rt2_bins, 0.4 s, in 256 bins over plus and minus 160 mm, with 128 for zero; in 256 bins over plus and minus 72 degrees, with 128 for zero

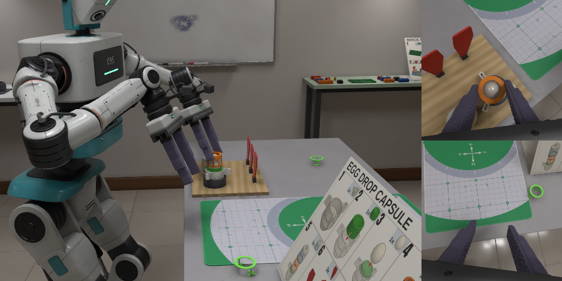R 439 -225 167, 42 -1 -91, -3 -100 0, 60. L 435 92 116, 40 -11 -91, -26 -97 0, 50. Base. Camera 715 -1294 589, -20 94 -29, 98 20 -1

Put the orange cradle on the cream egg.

0 128 128 128 128 128 128 136 128 128 125 128 128 128 97 128 128 128
